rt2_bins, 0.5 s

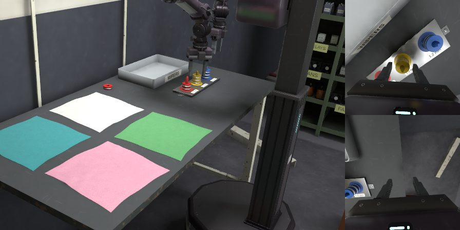R 388 -363 96, 0 0 -100, 0 -100 0, 56. L 339 -54 61, 1 0 -100, -71 -70 0, 56. Base. Camera -427 1556 671, 43 -79 -43, -86 -51 8

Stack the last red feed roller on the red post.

0 128 128 128 128 128 128 124 153 156 165 128 128 130 124 128 128 128
